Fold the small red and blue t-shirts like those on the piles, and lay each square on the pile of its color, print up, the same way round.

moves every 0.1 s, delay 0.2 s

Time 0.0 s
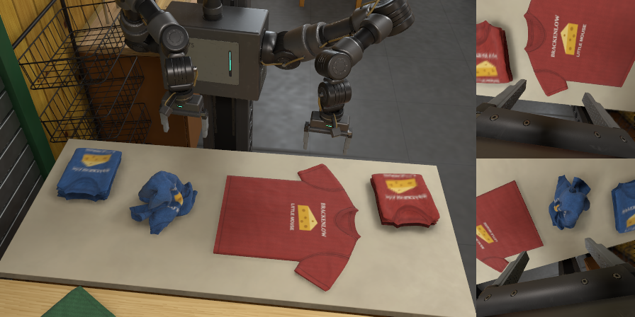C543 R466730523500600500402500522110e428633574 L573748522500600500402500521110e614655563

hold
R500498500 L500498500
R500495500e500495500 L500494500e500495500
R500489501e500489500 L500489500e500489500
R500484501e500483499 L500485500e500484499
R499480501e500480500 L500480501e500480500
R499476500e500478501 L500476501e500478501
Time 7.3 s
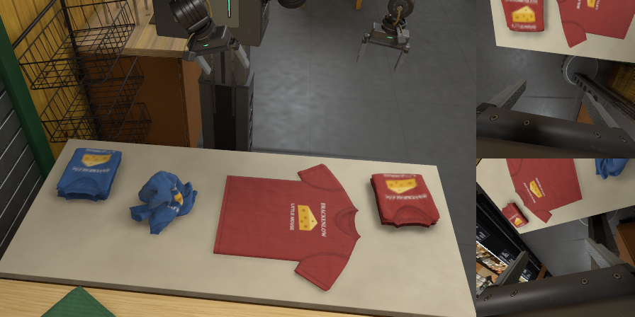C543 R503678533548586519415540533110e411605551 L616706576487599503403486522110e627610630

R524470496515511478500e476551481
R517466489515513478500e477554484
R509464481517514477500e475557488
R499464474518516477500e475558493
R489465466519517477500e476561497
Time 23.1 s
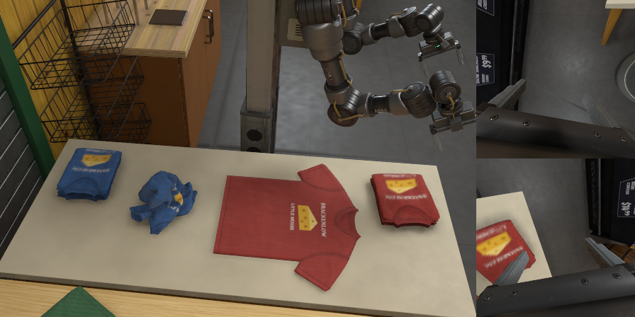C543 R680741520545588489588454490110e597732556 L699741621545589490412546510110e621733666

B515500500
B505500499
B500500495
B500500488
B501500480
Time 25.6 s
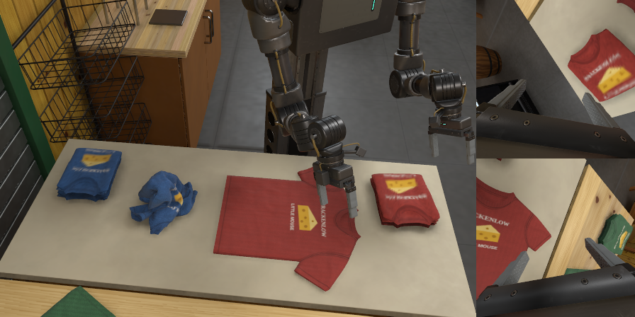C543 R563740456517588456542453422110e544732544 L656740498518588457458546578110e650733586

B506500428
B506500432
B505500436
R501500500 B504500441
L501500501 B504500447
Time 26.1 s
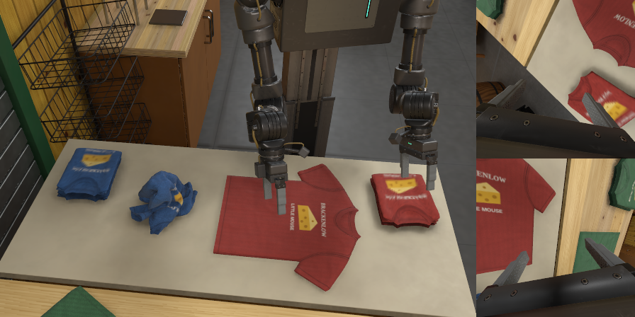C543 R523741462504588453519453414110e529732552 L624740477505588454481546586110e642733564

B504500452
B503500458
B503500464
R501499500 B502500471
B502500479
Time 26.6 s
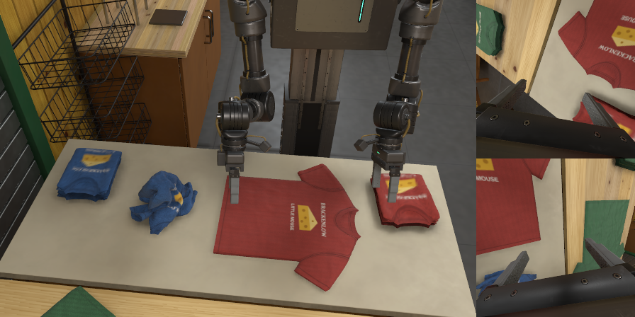C543 R498741471496588453503453412110e520732559 L601741469497588453496546588110e633733551

B501500486
R502500500500499500500 L502500500 B501500493
L502500500
hold
hold
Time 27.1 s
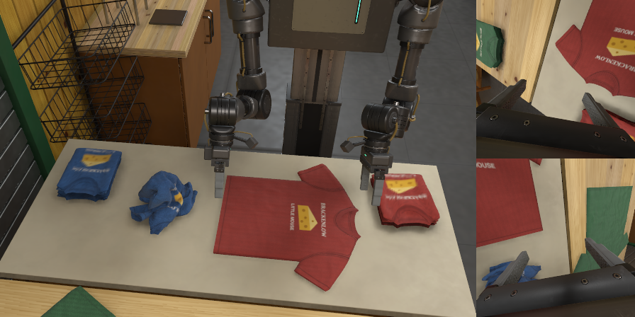C543 R492741475495588454500453411110e518732561 L595741467495588454500547589110e631733548

hold
R500501501500500500494 L500501500500500500494
R500507502502500500500 L499507501502500500500
R500514503504501499483 L498514502504501499483
R499522505507502498500 L496522502507502498500
R498530507509502498483 L495529503509502498486
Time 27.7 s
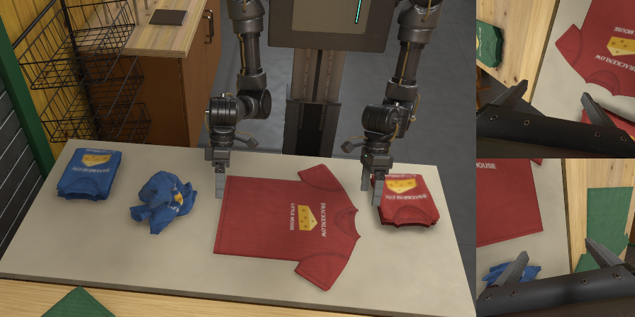C543 R493742475495589455500455411102e517732562 L595743467495589455500545589098e630733549

R498536508511503498500 L494535503511502498500
R499538508512503498485 L495538504512503498485
R499539508512503498500 L495539504512503498500
R500539507512503498486 L496539504511503498486
R500540506512503497500 L497539504511503498500
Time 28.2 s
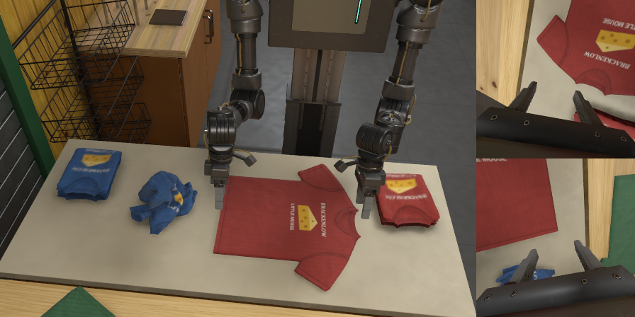C543 R492760479496596473494473404064e511733563 L592760469497596473506527596064e626732548

R500539505511502497500 L497539503511503498500
R500539504509501498500 L498539503510502498500
R501537503507501499500 L498538502508500499500
R501534503506500500500 L499534502506500500500
R500528502505500500500 L499528502504500500500
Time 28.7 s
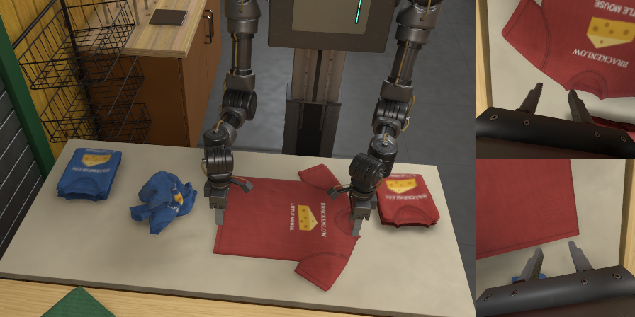C543 R492782481500600493489493401050e505732560 L590782471500600493511507599051e624730543

R500520501503500499500 L500520501503500500500
R500513501502500499500 L500513501502500500500
R500506501 L500506500
L500501500
hold
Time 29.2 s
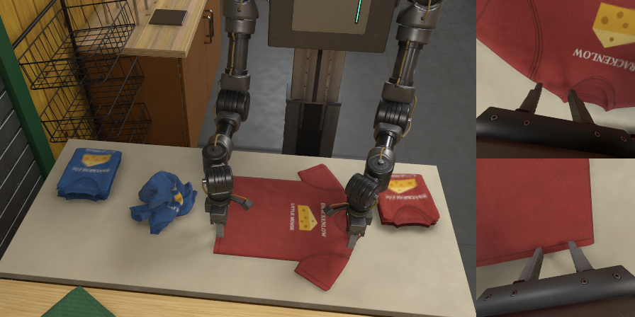C543 R492794482500600500489500401050e501730558 L590794472500600500511500599051e624728539

hold
hold
R500502500 L500501500
R500503500 L500503500
R500503500 L500503500
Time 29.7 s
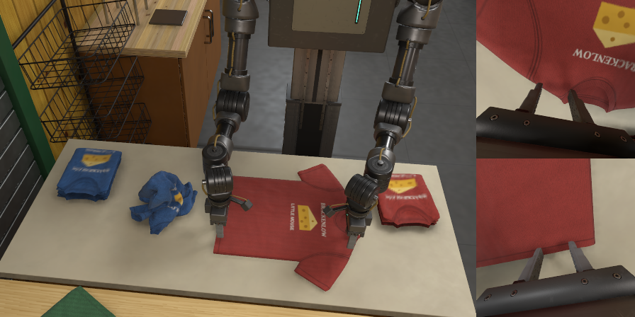C543 R492794482500600500489500401050e501730558 L590794471500600500511500599051e624728539

R500502500 L500503500
R500502500 L500503500
R500503500 L500503500
R500503500 L500502500
R500503500 L500503500
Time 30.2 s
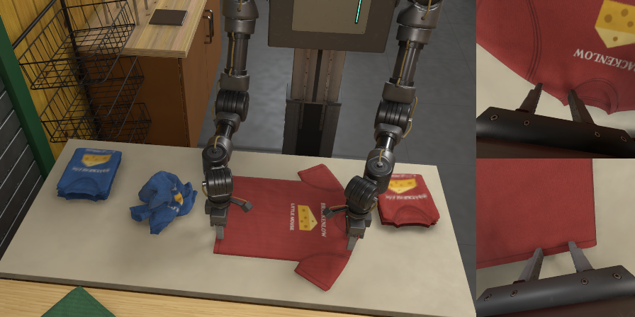C543 R492796482500600500489500401050e501730558 L590796471500600500511500599051e625728539

R500503500 L500503500
R500502500 L501503500
R500502500 L501503500
R500503500 L500503500
hold
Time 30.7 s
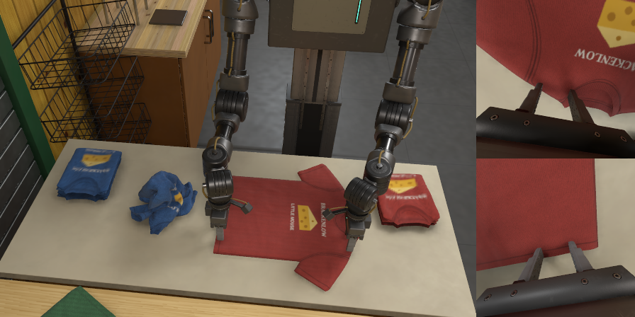C543 R492797482500600500489500401050e500730558 L590797471500600500511500599051e625728539

hold
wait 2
R500502500 L500502500
R500503500 L500503500
R500503500 L500503500
L500503501
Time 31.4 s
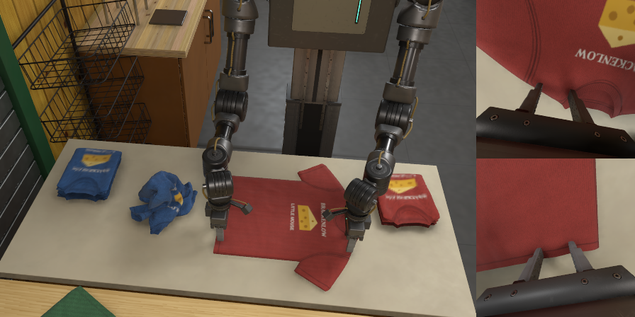C543 R492798482500600500489500401050e500730557 L590798471500600499511501599051e625728538

R500503500 L500503500
L500504500
hold
L500503500
hold
hold
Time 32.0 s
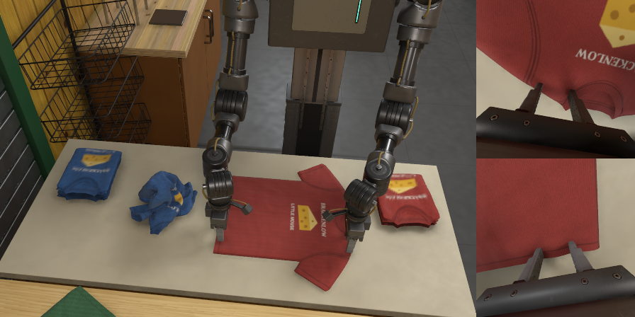C543 R492798482500600500489500401050e500730557 L590799471500600500511500599051e625728538

hold
hold
hold
R500503500500500500493 L500503500500500500492
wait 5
R500503500500500500494 L500503500500500500495
hold
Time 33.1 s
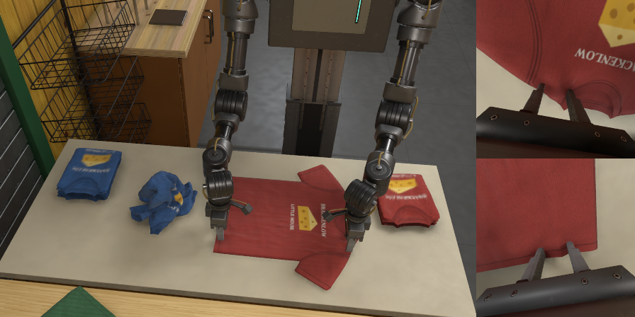C543 R492798482500600500489500401043e500730557 L590799471500600500511500599043e625727538

hold
hold
hold
hold
R500504500501500500494 L500503500500500500494
hold
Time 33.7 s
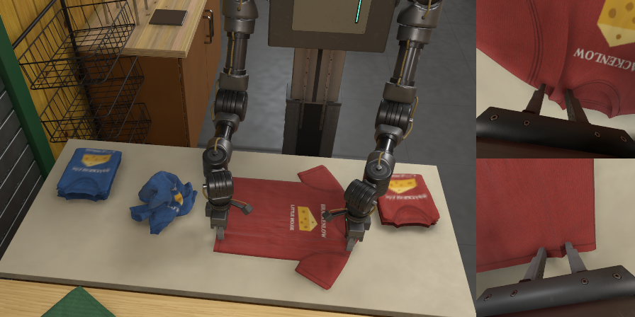C543 R492798482500600500489500401038e500730557 L590799471500600500511500599038e625727538

R500503500
hold
R500503500500500500495 L500503500499500500494
hold
hold
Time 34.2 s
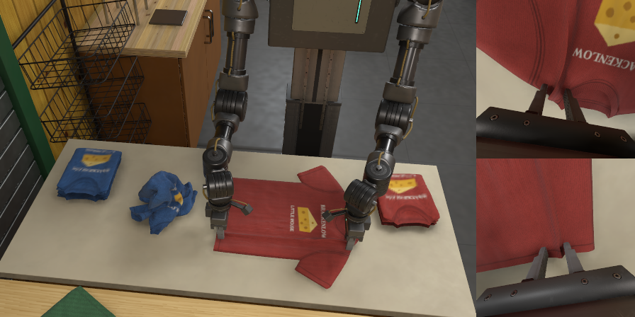C543 R492798482500600500489500401027e500730557 L590799471500600500511500599027e625728538

hold
R500504501500500500494 L501503500500500500495
hold
R500503501
hold
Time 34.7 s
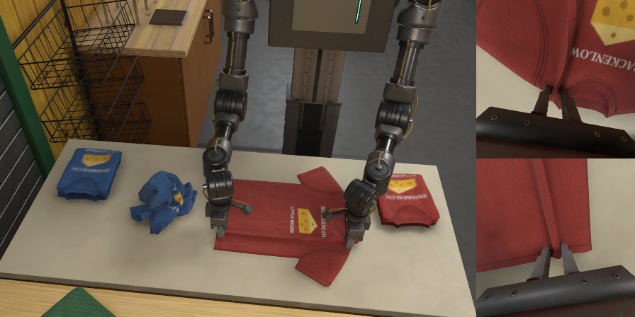C543 R492798482500600499489499401021e500730557 L590799472499600500511500599022e625728538

R500503500501500500494 L500503500500500499494
hold
R500504500
hold
R500503500500500499494 L500504499500500500494
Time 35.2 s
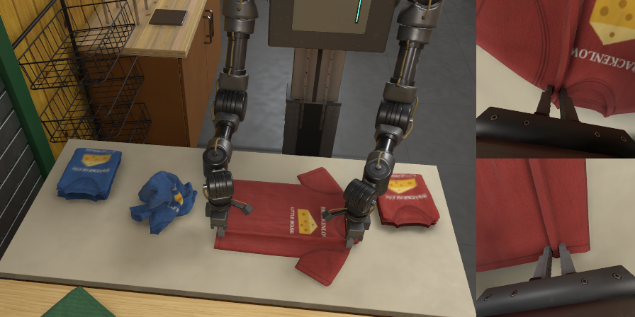C543 R492798482500600500489500401016e500730557 L590799472500600500511500599016e625728538

hold
L500503500
hold
R500503501500500500497 L500503500500500500497
hold
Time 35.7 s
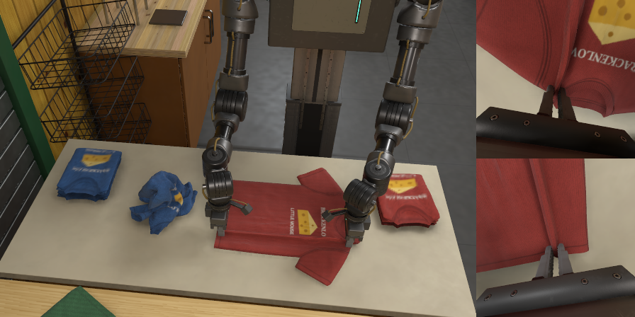C543 R492798482500600500489500401010e500730557 L590799471500600500511500599011e625728538

R500504500
hold
R500503500
L501504500
hold
hold
L500503500
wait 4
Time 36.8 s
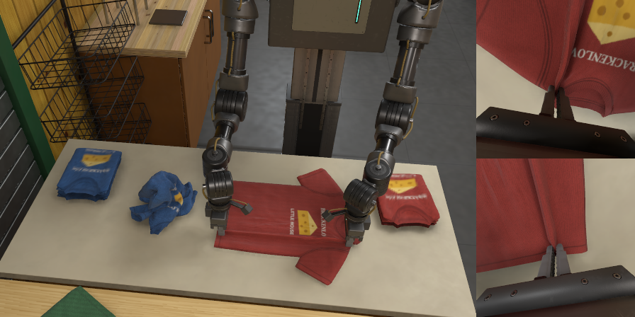C543 R492798482500600499489499401006e500730557 L590799471500600499511500599007e625728538

hold
L501504500
hold
R500504500 L500503500
hold
R500503500
hold
hold
hold
L501504500
hold
L500503500
hold
hold
hold
R500504500
hold
R500503500 L501504500
hold
hold
L500503500
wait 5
L501504500
R500504500
L500503500
R500503500
hold
hold
hold
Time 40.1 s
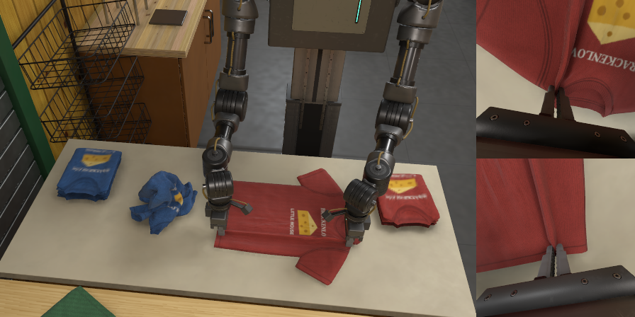C543 R492798482500600499489499401006e500730557 L590799471500600500511500599007e625728538

L501504500
hold
L500503500
hold
R500504500
hold
R500503500
L501504500
hold
L500503500
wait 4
R500498501501500500500 L501498500
R500492501 L501492500
R500484500500500501495 L501483500499500499500
R500477499498500501500 L501476500497499499495
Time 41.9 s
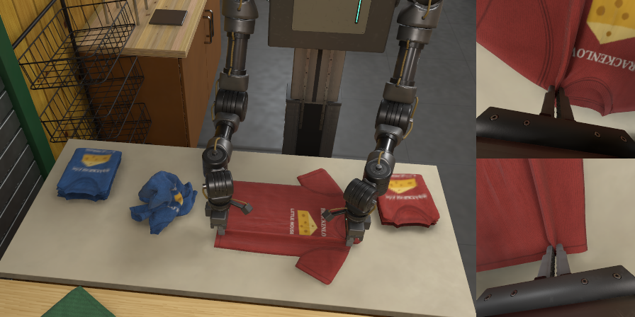C543 R492797482500600500489500401005e500730558 L590797471500600500511500599006e625728538

R500471497495499501500 L501470499494499500500
R500469495492498501500 L502468497492499501500
R501468492490498501500 L502468496490499502500
R501468489490499501500 L501468495490499502500
R501469488490499501500 L501469495490499501500
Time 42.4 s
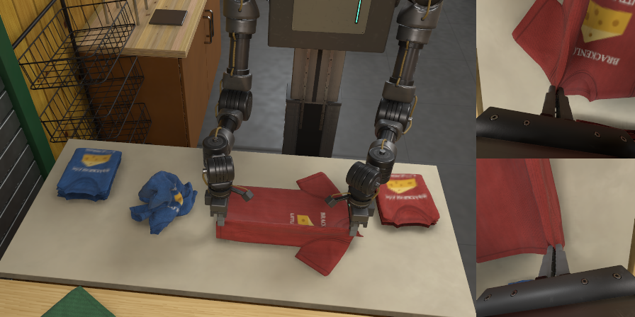C543 R492781480499599489491489401004e504732561 L591781470499599488509512599004e627731544

R501469487490498501500 L502470494490498501500
R502469487490498501500 L503470494490498502500
R505469485491498501500 L505469493491498502500
R506471484492498501500 L507470492492498501500
R508472483492498501500 L509471490492498501500
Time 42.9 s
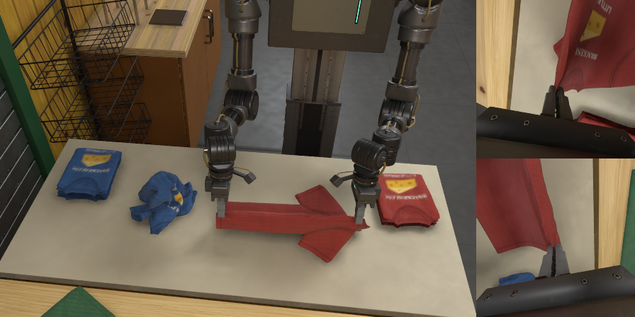C543 R493765473498596472494472404004e509732561 L592765467497595470506530595004e631732547

R509474482492498501500 L510473490492498501500
R510473480491497501500 L511474489492498501500
R510474480492497501500 L510474489493498502500
R510474480492498500500 L510474488493498502500
R509474478492498500500 L510474488492498501500
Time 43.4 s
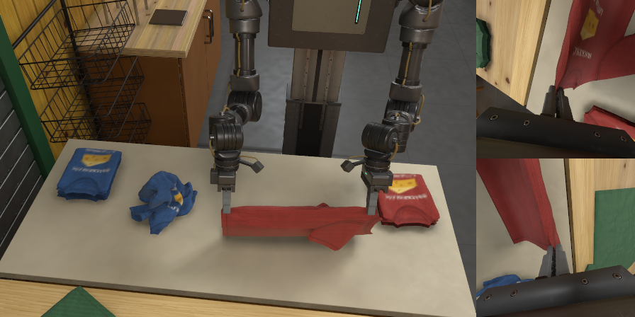C543 R498750463498591458499458409004e511730555 L597750461496590457501543590004e634732546

R509474478492498501500 L509474488492498501500
R508474478492498501500 L507474489491498501500
R506474479492498501500 L505474489490498501500
R505473478493497500500 L505474488489499501500
R504475479494497500500 L504475488488499501500
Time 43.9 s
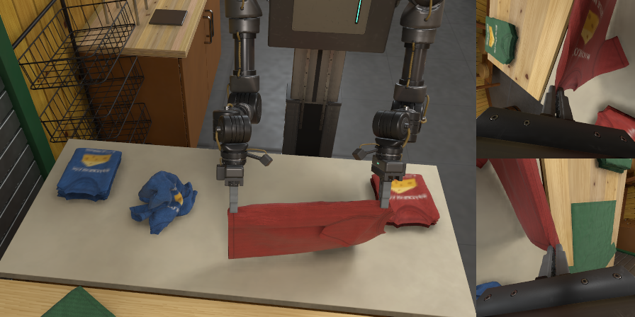C543 R503736451498583445503445417004e510726548 L602735455496582443497557582004e639730541

R504475478494498501500 L503475487487498501500
R504475477494498501500 L503475487488498501500
R503476476495498500500 L502476487488498501500
R502476476495497500500 L500476488488499501500
R501479479495498501500 L501479489490499501500
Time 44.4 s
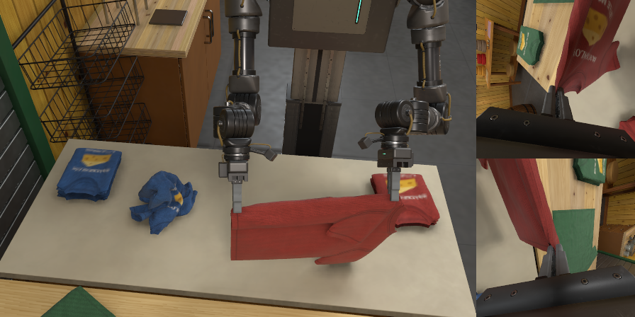C543 R505722439501578437507437423004e510720538 L603722448498567426493574567004e656723531

R501483483496498501500 L500483491492499501500
R500487487497499500500 L500487493494499500500
R500491492497499500500 L500492496496500500500
R500496496 L500497498
L500498500499500500500
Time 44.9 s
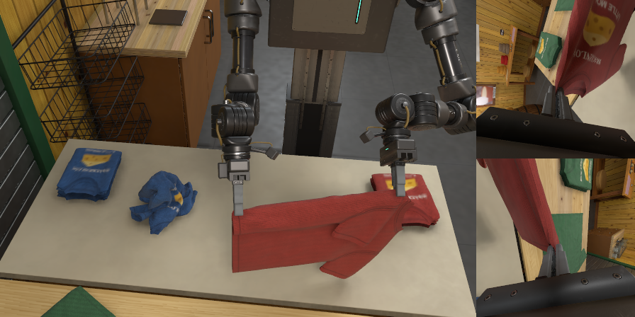C543 R505714430502573432510432427004e508714532 L603714444498556417492582556004e669711519

hold
hold
hold
hold
hold
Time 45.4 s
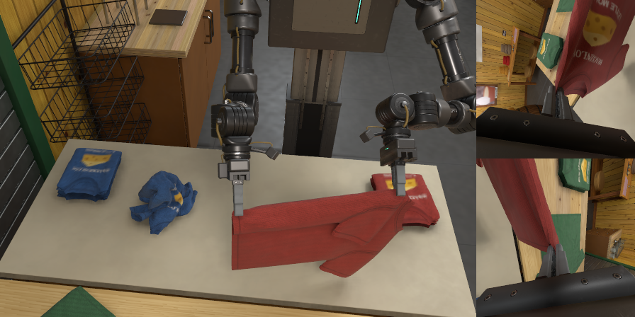C543 R505714430502573432510432427004e508714532 L603714444498556417492583556004e669710519

R500499501
hold
hold
hold
hold
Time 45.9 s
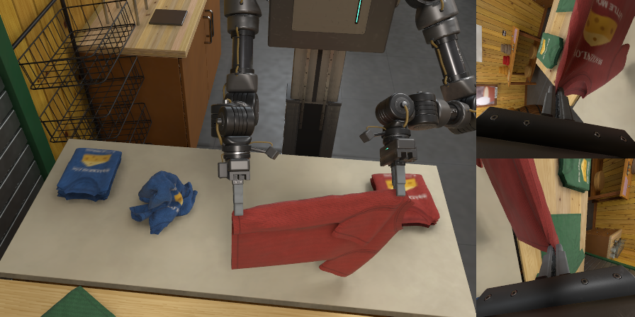C543 R505714430502573432510432427004e508714532 L603714444498556417492583556004e669710519

hold
hold
R499501504 L500501504500500501500
R498503508500501500500 L500503508
R498505514 L499505513501501501500
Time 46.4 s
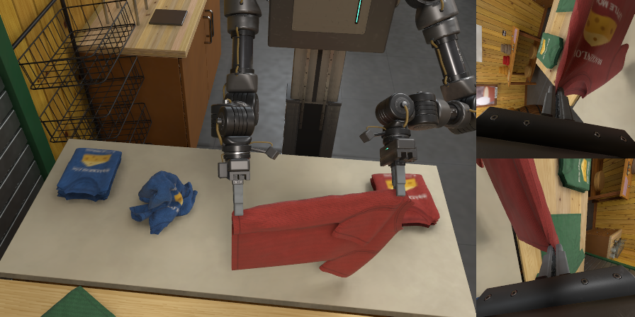C543 R505714431502573432510432427004e508715532 L603714444498556417492582556004e669710519

R497507517500501501500 L498506516501502501500
R496509520 L497510519502502502500
R496510521500501501500 L497510519502502502500
R497512520 L497513520502501502500
R497514520501501501500 L498514520502501501500
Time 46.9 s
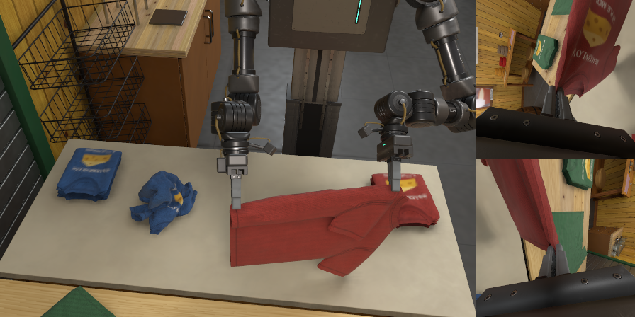C543 R504718440500573432509432427004e510720539 L602718453494558419491581559004e671714525

R498515519 L498515519503501500500
R498516519502500501500 L497517519504501501500
R497517518 L497517519504500501500
R497518518502501501500 L498518518503500501500
R498518518 L498518517503501501500
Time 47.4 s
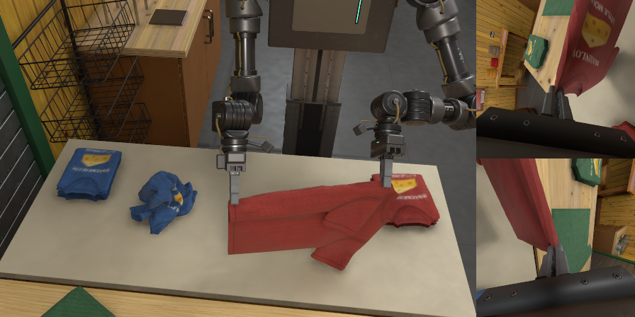C543 R502726450499575434510434425004e512727549 L601727463492563422490577563004e674715528

R497517517 L498517517504501501500
R498516517501500500500 L497517518504501501500
R498516518 L497517518503501500500
R498517517499500501500 L498516517503500500500
R497517517497500500500 L498517517504500500500
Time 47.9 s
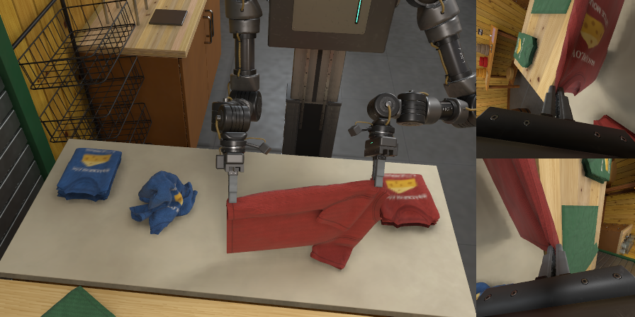C543 R501736459498576435509436424004e511731560 L599736472490567426490573568004e678714529

R497516517496500500500 L497516517505500500500
R498516517496500500500e490508531 L497516517505500500500
R497515517497500500500e490506530 L498516517504500500500e501502504
R499515517497500499500e486504529 L498515516504500500500
R498516516496500500500e479503531 L499516515504500501500
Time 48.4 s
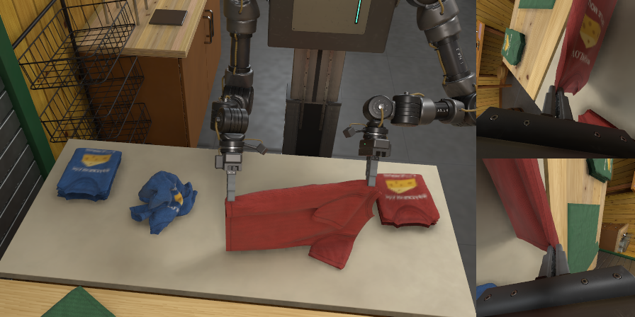C543 R500745469498573431509432427004e505736576 L598745482490572432490568573004e678716533

R497517517496499500500e483503532 L497517517505500501500
R497516517496499500500 L497516516504500500500
R498516517496500500500 L497517519504500500500
R498516517497500500500 L499516516504500500500
R497516517497500500500 L498518517504500500500
